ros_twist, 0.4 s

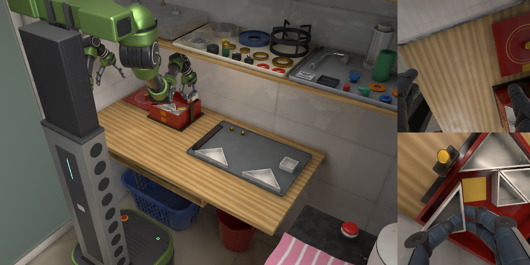R 631 -10 130, -10 7 -99, -70 70 12, 0, tips 0 -8 144, 12 6 146, -12 6 146. L 402 345 237, 0 0 -100, 91 -41 0, 126, tips 0 75 145, 12 -74 147, -12 -74 147. Base. Camera -796 -1097 1183, 66 47 -59, 57 -82 -1

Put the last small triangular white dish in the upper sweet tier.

right_twist: {linear: {x: -0.007, y: -0.007, z: -0.067}, angular: {x: 0.00, y: 0.00, z: 0.00}}
right_gripper: {position: 0.000}
right_thumb: {thumb_x: 0.000, thumb_y: -0.002, thumb_z: 0.000}
right_index: {index_x: 0.000, index_y: 0.000, index_z: 0.000}
right_middle: {middle_x: 0.000, middle_y: -0.002, middle_z: -0.003}
left_twist: {linear: {x: 0.000, y: 0.000, z: 0.000}, angular: {x: 0.00, y: 0.00, z: 0.00}}
left_gripper: {position: 0.126}
left_thumb: {thumb_x: 0.000, thumb_y: 0.000, thumb_z: 0.000}
left_index: {index_x: 0.000, index_y: 0.000, index_z: 0.000}
left_middle: {middle_x: 0.000, middle_y: 0.000, middle_z: 0.000}
cmd_vel: {linear: {x: 0.000, y: 0.000}, angular: {z: 0.000}}
